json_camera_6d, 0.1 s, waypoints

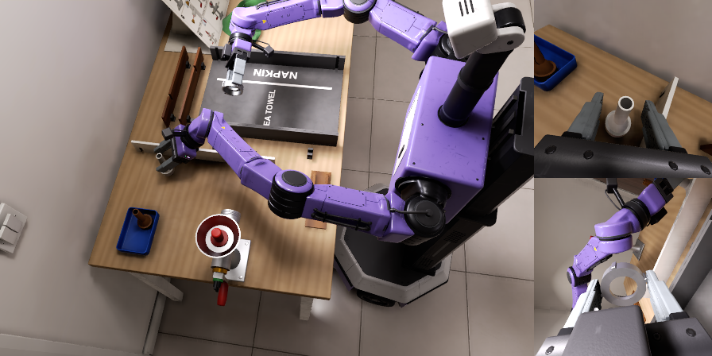R -96 -263 1201, -13 96 -25, -35 19 92, 64. L -313 -55 1245, -76 43 49, -22 -88 43, 55. Base. Camera 1156, -6 -43 -90
{"right": {"position": [-0.096, -0.263, 1.201], "rotation": [-0.925, -0.212, -0.315, -0.355, 0.191, 0.915], "gripper": 0.064}, "left": {"position": [-0.313, -0.055, 1.245], "rotation": [-0.614, -0.217, -0.759, -0.218, -0.877, 0.428], "gripper": 0.055}, "base": [0.000, 0.000, 0.000]}

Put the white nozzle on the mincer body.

{"right": {"position": [-0.096, -0.263, 1.200], "rotation": [-0.925, -0.212, -0.315, -0.355, 0.191, 0.915], "gripper": 0.038}, "left": {"position": [-0.313, -0.055, 1.246], "rotation": [-0.612, -0.218, -0.760, -0.216, -0.878, 0.426], "gripper": 0.055}, "base": [0.001, 0.000, 0.000]}
